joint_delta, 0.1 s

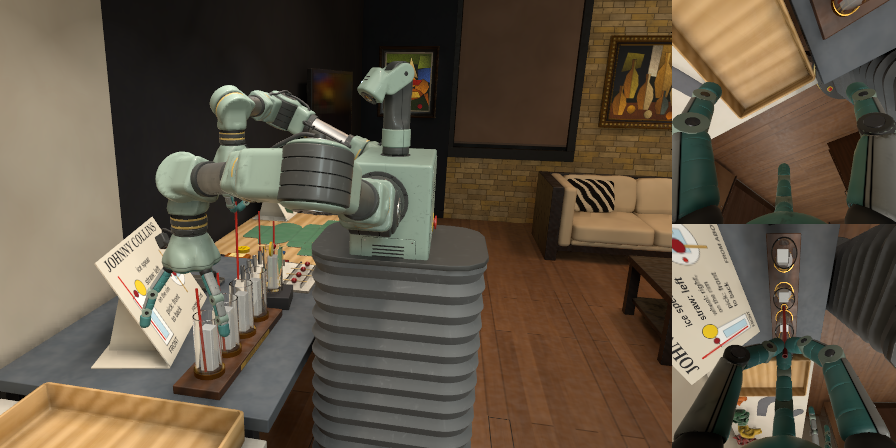R joints 116 8 -88 96 -101 113 83, 405 43 370, 0 -1 -100, -86 51 0, 1, tips 0 -8 146, 9 5 146, -7 4 146. L joints 1 110 0 124 -102 96 -87, 320 440 272, 0 0 -100, 0 -100 0, 142, tips 0 82 147, 71 -41 147, -71 -41 147. Torso joints 440. Base. Camera -93 1225 670, 20 -94 -26, -98 -21 1

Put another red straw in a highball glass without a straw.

R491507500509497492501499t500505498i493495496m507497496 L499500501500500500501500 B500500500
